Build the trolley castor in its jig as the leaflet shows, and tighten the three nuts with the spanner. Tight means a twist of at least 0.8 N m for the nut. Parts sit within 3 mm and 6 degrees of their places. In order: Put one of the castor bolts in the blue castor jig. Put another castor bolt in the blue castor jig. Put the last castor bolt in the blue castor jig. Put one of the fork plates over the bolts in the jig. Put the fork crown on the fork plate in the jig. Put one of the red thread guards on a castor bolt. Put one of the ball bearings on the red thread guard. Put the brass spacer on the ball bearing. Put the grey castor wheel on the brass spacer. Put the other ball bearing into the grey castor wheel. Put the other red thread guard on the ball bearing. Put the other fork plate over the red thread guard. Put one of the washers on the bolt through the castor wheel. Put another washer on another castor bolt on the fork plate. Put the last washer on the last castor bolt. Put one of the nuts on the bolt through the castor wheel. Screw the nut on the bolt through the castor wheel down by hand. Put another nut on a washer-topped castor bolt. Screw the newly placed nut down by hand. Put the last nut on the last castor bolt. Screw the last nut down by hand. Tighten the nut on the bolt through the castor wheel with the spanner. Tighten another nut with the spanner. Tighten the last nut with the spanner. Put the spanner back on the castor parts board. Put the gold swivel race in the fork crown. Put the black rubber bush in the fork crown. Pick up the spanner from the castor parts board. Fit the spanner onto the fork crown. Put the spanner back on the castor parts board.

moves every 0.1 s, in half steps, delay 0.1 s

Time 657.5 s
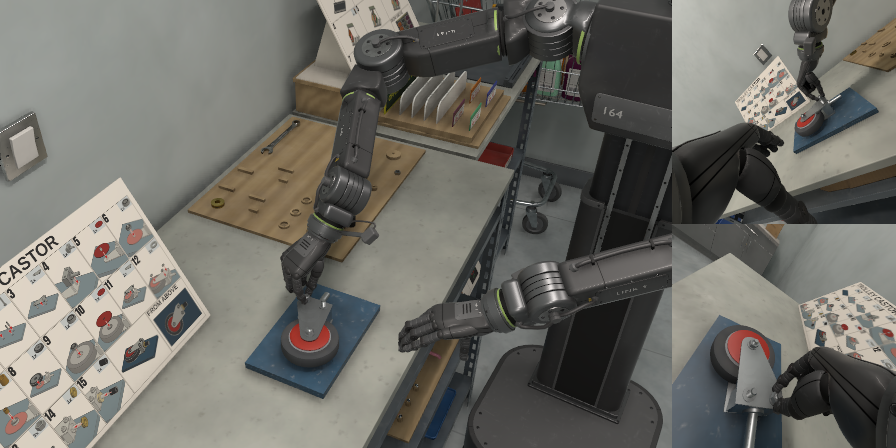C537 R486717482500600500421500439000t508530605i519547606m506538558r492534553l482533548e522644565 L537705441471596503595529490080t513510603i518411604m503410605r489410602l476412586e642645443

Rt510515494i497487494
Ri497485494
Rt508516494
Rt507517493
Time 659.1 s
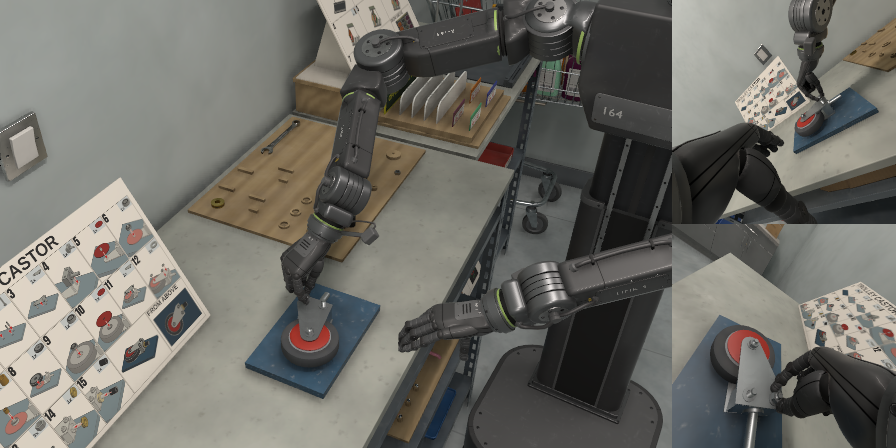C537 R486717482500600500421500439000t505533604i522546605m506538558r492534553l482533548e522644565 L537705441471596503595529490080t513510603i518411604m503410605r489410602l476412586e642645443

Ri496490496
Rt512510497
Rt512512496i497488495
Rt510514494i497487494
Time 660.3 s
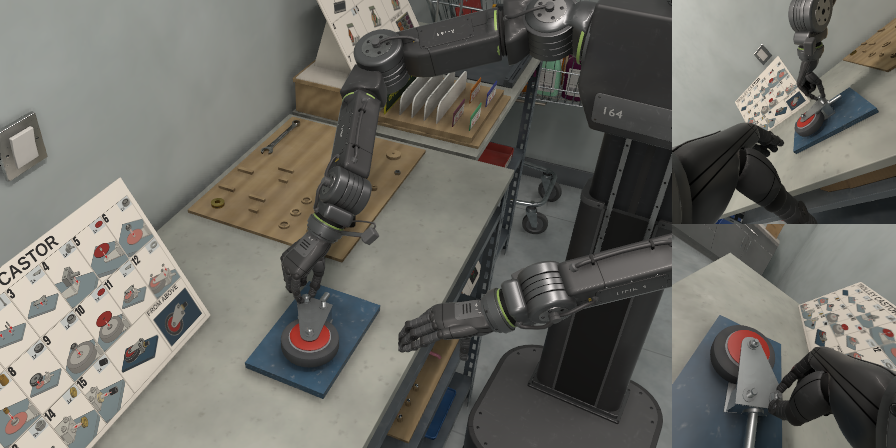C537 R486717482500600500421500439006t513526605i513552606m506538558r492534553l482533548e522644565 L537705441471596503595529490080t513510603i518411604m503410605r489410602l476412586e642645443

Rt493500500i507500500
Rt490503500i510497500
Rt491505500i509495500
Rt497508499i502493499
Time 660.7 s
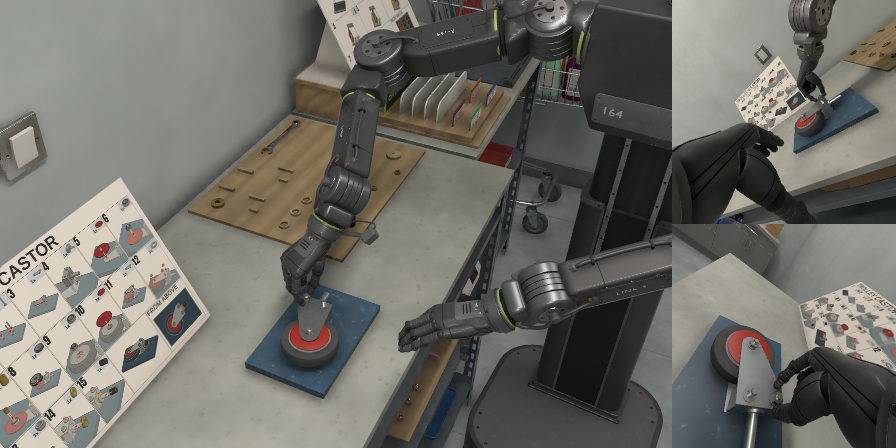C537 R486717482500600500421500439006t505526605i521552606m506538558r492534553l482533548e522644565 L537705441471596503595529490080t513510603i518411604m503410605r489410602l476412586e642645443

Rt506512498i497489497
Rt512515497i494485495
Rt513509498i495490496
Ri495490496
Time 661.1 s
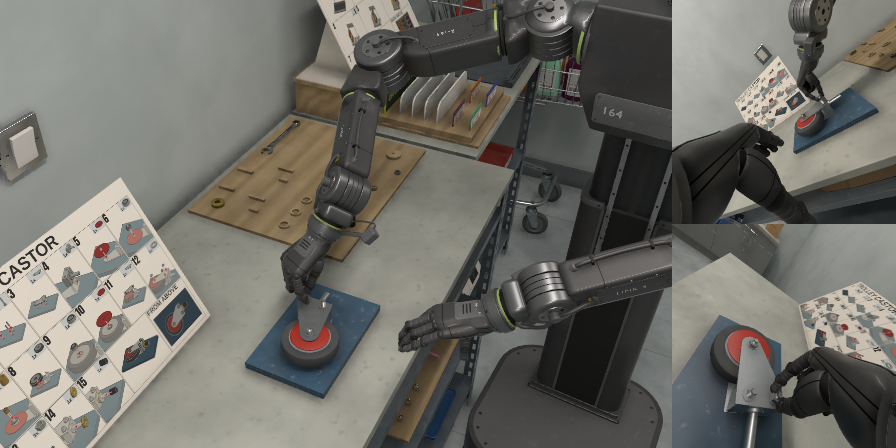C537 R486717482500600500421500439000t505533605i522545605m506538558r492534553l482533548e522644565 L537705441471596503595529490080t513510603i518411604m503410605r489410602l476412586e642645443

Rt512510497
hold
Rt510514495i498488495
Rt510516494i498487494
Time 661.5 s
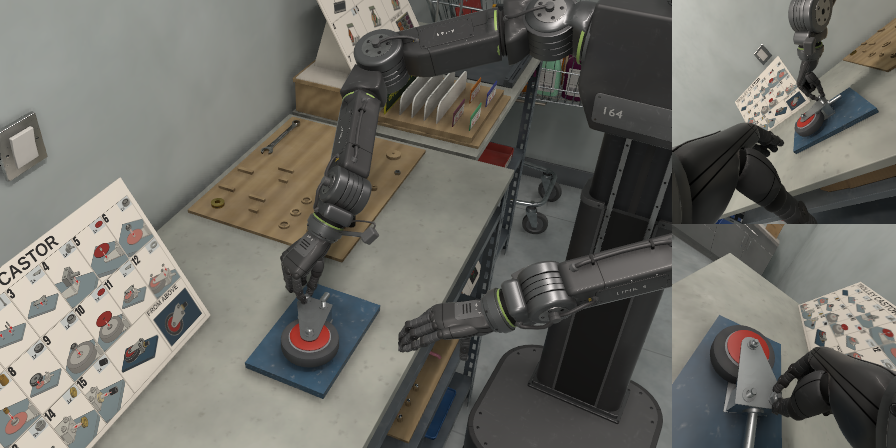C537 R486717482500600500421500439001t509529605i518547606m506538558r492534553l482533548e522644565 L537705441471596503595529490080t513510603i518411604m503410605r489410602l476412586e642645443

Rt509517493
Ri500485494
hold
Rt501500500i498501500
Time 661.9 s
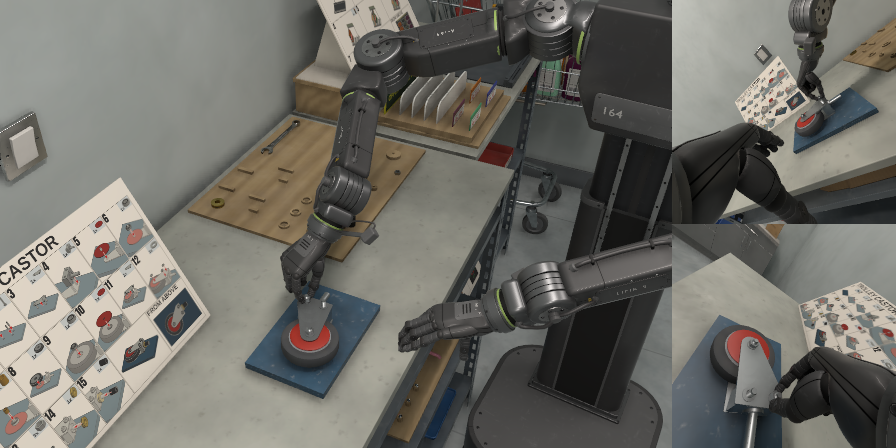C537 R486717482500600500421500439002t513529605i516549606m506538558r492534553l482533548e522644565 L537705441471596503595529490080t513510603i518411604m503410605r489410602l476412586e642645443

Rt500497499i496503499
Rt501496499i497505499
Rt499497499i500504499
Rt495499500i505502500
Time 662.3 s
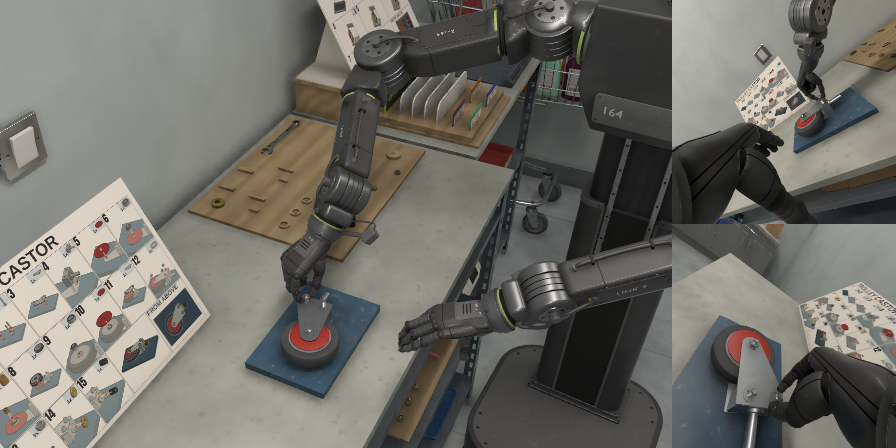C537 R486717482500600500421500439007t513526604i513553605m506538558r492534553l482533548e522644565 L537705441471596503595529490080t513510603i518411604m503410605r489410602l476412586e642645443

Rt490502500i508498500
Rt489505500i509495500
Rt494506500i505494500
Rt503510500i499491499
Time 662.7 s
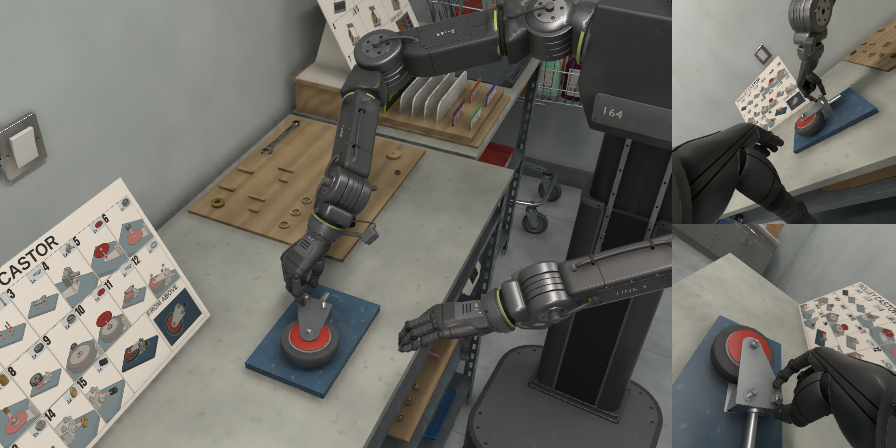C537 R486717482500600500421500439004t502528604i522551605m506538558r492534553l482533548e522644565 L537705441471596503595529490080t513510603i518411604m503410605r489410602l476412586e642645443

Rt510513498i495487496
Rt512515497i494485495
Rt513509498i496490496
Ri497490496
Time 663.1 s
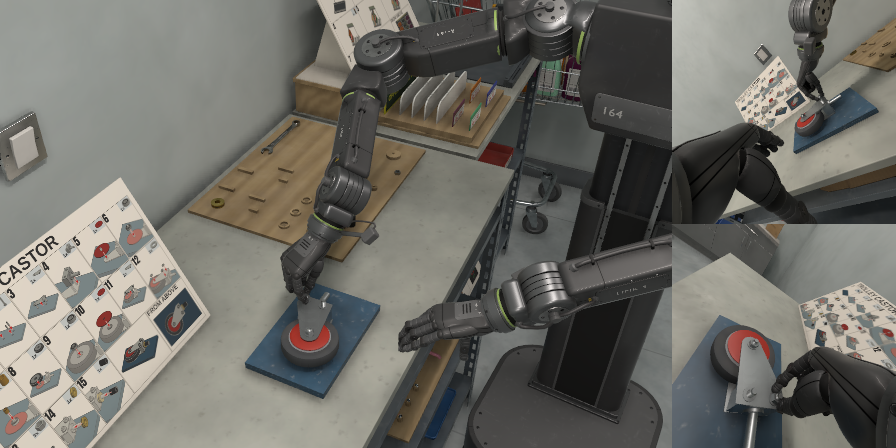C537 R486717482500600500421500439000t504533604i520546605m506538558r492534553l482533548e522644565 L537705441471596503595529490080t513510603i518411604m503410605r489410602l476412586e642645443

Rt513511496
Rt511513495i497488495
Rt510515494i498487494
Rt508516494
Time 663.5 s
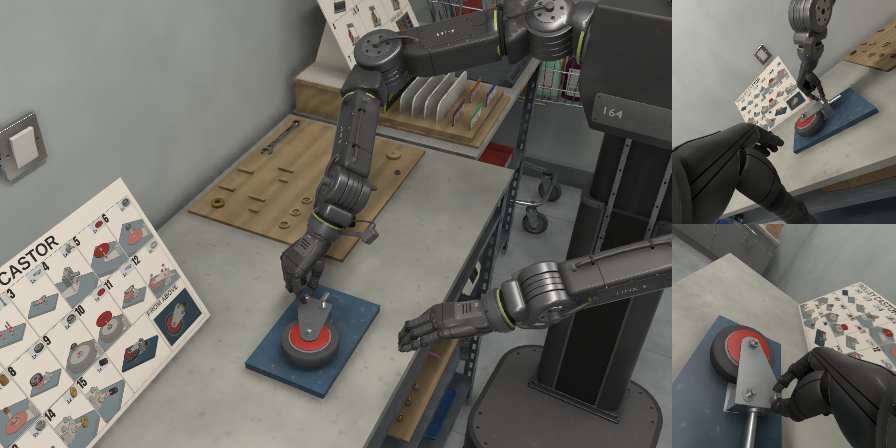C537 R486717482500600500421500439001t511529605i517548606m506538558r492534553l482533548e522644565 L537705441471596503595529490080t513510603i518411604m503410605r489410602l476412586e642645443

Rt507517493
Rt506518493i499484493
hold
Rt501499500i497502500
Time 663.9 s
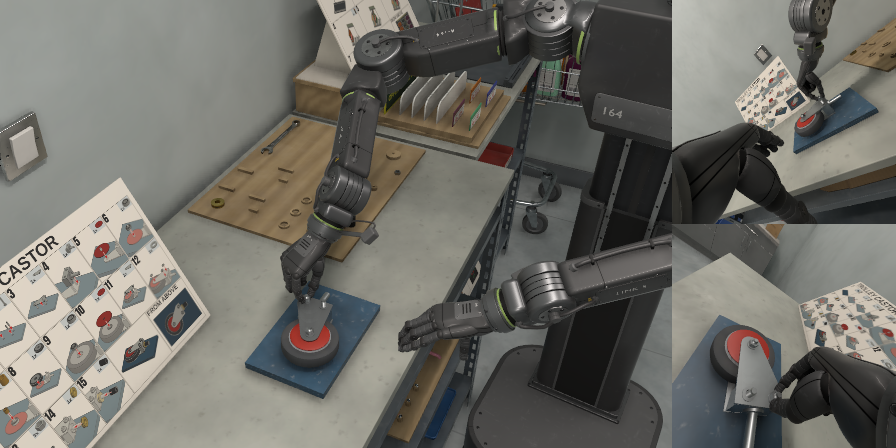C537 R486717482500600500421500439002t513529605i514549606m506538558r492534553l482533548e522644565 L537705441471596503595529490080t513510603i518411604m503410605r489410602l476412586e642645443

Rt500496499i500505500
Rt499496499
Rt495498500i503503500
Rt491501500i507500500
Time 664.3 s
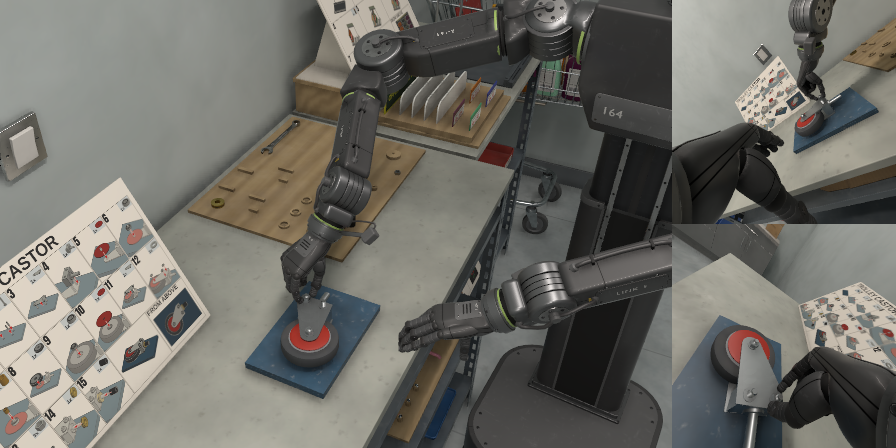C537 R486717482500600500421500439007t514525604i513553605m506538558r492534553l482533548e522644565 L537705441471596503595529490080t513510603i518411604m503410605r489410602l476412586e642645443

Rt489504500i509496500
Rt492506500i507495500
Rt500508500i502493499
Rt507512499i496488497
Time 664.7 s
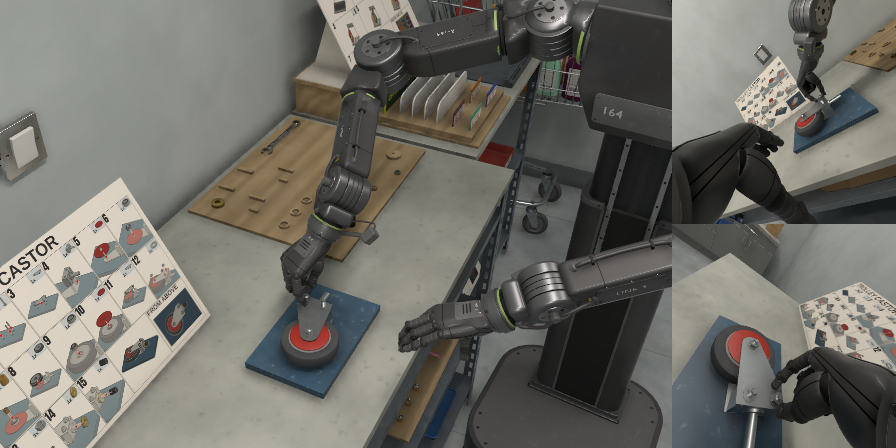C537 R486717482500600500421500439002t502529605i523550606m506538558r492534553l482533548e522644565 L537705441471596503595529490080t513510603i518411604m503410605r489410602l476412586e642645443

Rt512514497i494485495
Rt513509498i495490496
hold
Rt513511497
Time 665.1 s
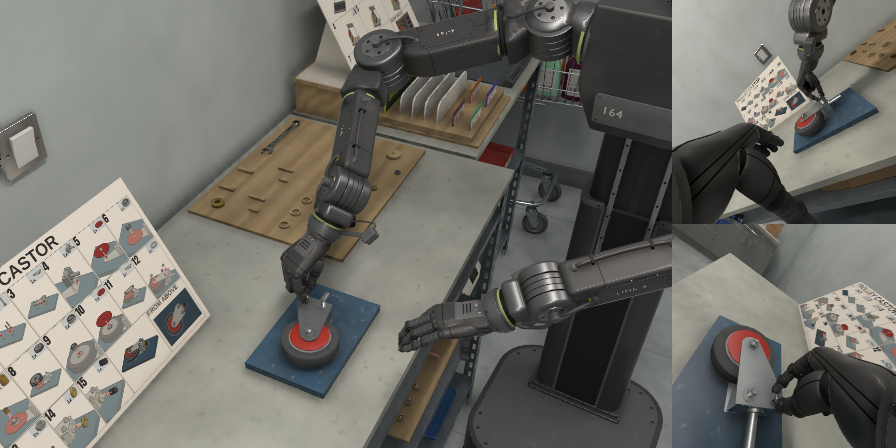C537 R486717482500600500421500439000t506531605i519546606m506538558r492534553l482533548e522644565 L537705441471596503595529490080t513510603i518411604m503410605r489410602l476412586e642645443

Rt511513495
Rt510515494
Rt508516494i498486494
Rt507517493
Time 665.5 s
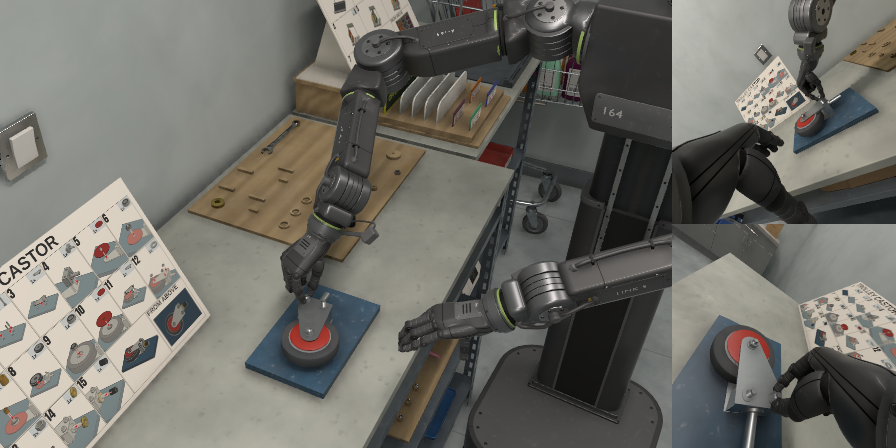C537 R486717482500600500421500439001t511530605i517549606m506538558r492534553l482533548e522644565 L537705441471596503595529490080t513510603i518411604m503410605r489410602l476412586e642645443

Rt507517493
hold
Rt500500499i500501500
Rt499497500i500504500
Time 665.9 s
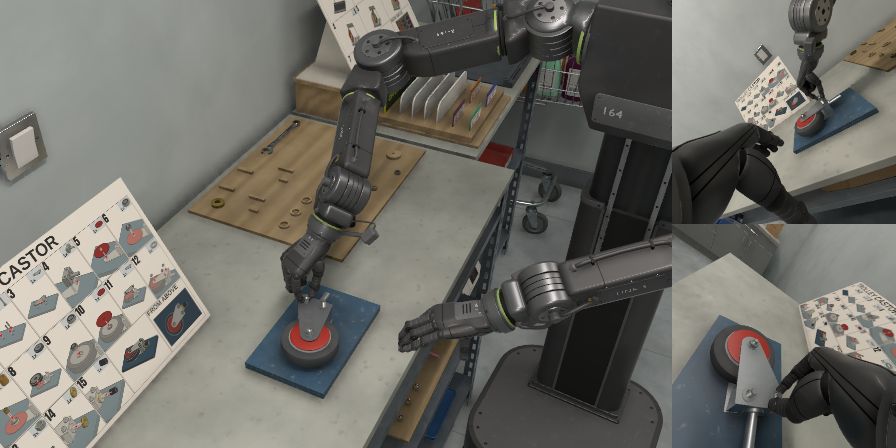C537 R486717482500600500421500439002t515529605i513549606m506538558r492534553l482533548e522644565 L537705441471596503595529490080t513510603i518411604m503410605r489410602l476412586e642645443

Rt499496500i499505500
Rt497497500i501503500
Rt493500500i506501500
Rt490503500i510497500
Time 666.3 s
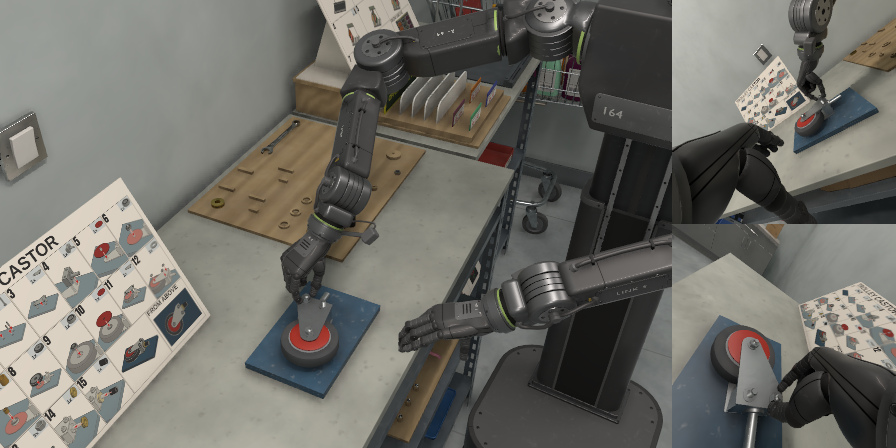C537 R486717482500600500421500439008t512525605i514554606m506538558r492534553l482533548e522644565 L537705441471596503595529490080t513510603i518411604m503410605r489410602l476412586e642645443

Rt490505500i509495500
Rt496507499i504494499
Rt504511499i497490498
Rt511514497i494486495
